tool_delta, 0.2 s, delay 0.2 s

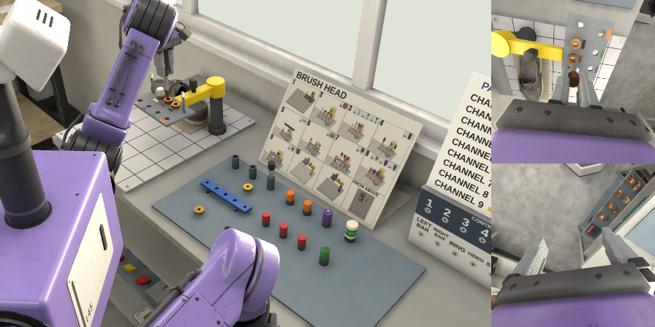R -5 668 402, 0 100 0, 3 0 100, 94. L -221 706 1339, 0 100 0, -74 0 -67, 18. Base. Camera 1001, 0 61 79, 100 0 0

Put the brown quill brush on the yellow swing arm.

R500500500 L500499507500500500482 B500500500
